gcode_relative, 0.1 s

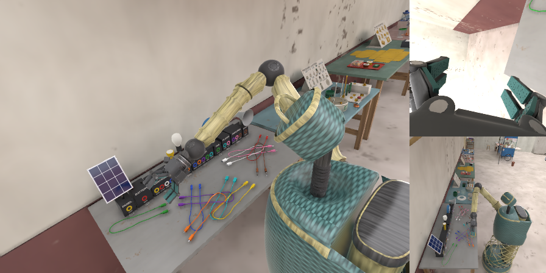R 522 308 338, 5 90 -43, -11 -42 -90, 112. Base. Camera -153 532 976, 68 -51 -52, -66 -74 -14

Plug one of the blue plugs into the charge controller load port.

G91 G1 X-4.9 Y-11.7 Z-6.3 A-2.1 B0.4 C3.0 S111.9
